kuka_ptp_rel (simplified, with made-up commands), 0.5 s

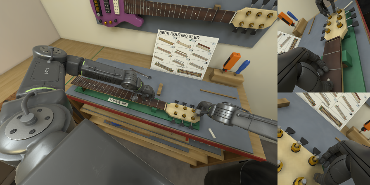R joints 89 33 -120 103 38 -45 87, 532 -75 73, -2 7 -100, 97 24 0, 21, tips 13 23 104, 18 56 105, 4 56 105, -10 57 102, -23 58 92. L joints 78 66 -107 119 56 -33 24, 447 197 82, 0 0 -100, -73 68 0, 20, tips 12 -23 104, 18 -55 105, 3 -56 105, -11 -56 102, -23 -58 92. Torso joints 855. Base. Head 33 52. Camera 113 41 618, 51 34 -79, 55 -84 0

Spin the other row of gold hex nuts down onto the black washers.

R: PTP_REL {A1 -0.39, A2 -3.25, A3 0.76, A4 -4.15, A5 2.37, A6 0.69, A7 -1.38}
R: GRIP(19.9)
L: PTP_REL {A1 0.03, A2 -0.03, A3 -0.01, A4 -0.04, A5 0.06, A6 0.00, A7 -0.04}
L: GRIP(19.1)
